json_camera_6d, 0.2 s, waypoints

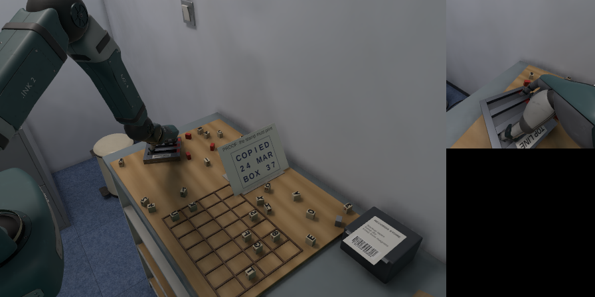R -203 -9 1102, -25 52 82, 76 -41 49, 56, tips 15 -3 125, 16 92 127, 6 44 67. Base. Camera 655, -6 -81 -58
{"arm": {"position": [-0.203, -0.009, 1.102], "rotation": [-0.595, -0.749, 0.291, 0.764, -0.414, 0.495], "gripper": 0.056, "thumb": [0.015, -0.003, 0.125], "index": [0.016, 0.092, 0.127], "middle": [0.006, 0.044, 0.067]}, "base": [0.000, 0.000, 0.000]}

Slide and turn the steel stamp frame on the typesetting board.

{"arm": {"position": [-0.205, -0.011, 1.104], "rotation": [-0.634, -0.706, 0.315, 0.736, -0.425, 0.527], "gripper": 0.045, "thumb": [0.014, 0.006, 0.126], "index": [0.016, 0.087, 0.128], "middle": [0.006, 0.045, 0.065]}, "base": [0.000, 0.000, 0.001]}
